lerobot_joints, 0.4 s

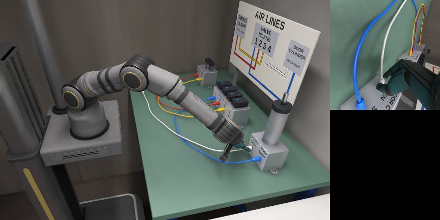R joints 36 56 7 71 -125 -47 -4, 626 -202 43, 76 -20 -62, 0 95 -31, 5, tips 14 27 104, 13 50 105, 5 38 53. Torso joints 577. Base. Camera 198 -746 655, 17 80 -58, 98 -21 0
{"j1.pos": 35.6, "j2.pos": 55.9, "j3.pos": 7.0, "j4.pos": 70.7, "j5.pos": -125.0, "j6.pos": -47.0, "j7.pos": -3.8, "grip.pos": 6, "thumb_x.pos": 13.6, "thumb_y.pos": 26.6, "thumb_z.pos": 104.2, "index_x.pos": 13.3, "index_y.pos": 50.3, "index_z.pos": 105.4, "middle_x.pos": 5.4, "middle_y.pos": 37.9, "middle_z.pos": 52.9, "t1.pos": 576.6, "forward.pos": 0.0, "left.pos": 0.0, "turn_left.pos": 0.0}

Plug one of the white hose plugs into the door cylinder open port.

{"j1.pos": 35.6, "j2.pos": 56.0, "j3.pos": 6.9, "j4.pos": 70.5, "j5.pos": -125.0, "j6.pos": -47.0, "j7.pos": -3.7, "grip.pos": 15, "thumb_x.pos": 13.6, "thumb_y.pos": 20.2, "thumb_z.pos": 104.2, "index_x.pos": 13.6, "index_y.pos": 56.5, "index_z.pos": 105.5, "middle_x.pos": 5.4, "middle_y.pos": 37.9, "middle_z.pos": 54.9, "t1.pos": 576.6, "forward.pos": 0.1, "left.pos": -0.2, "turn_left.pos": 0.0}
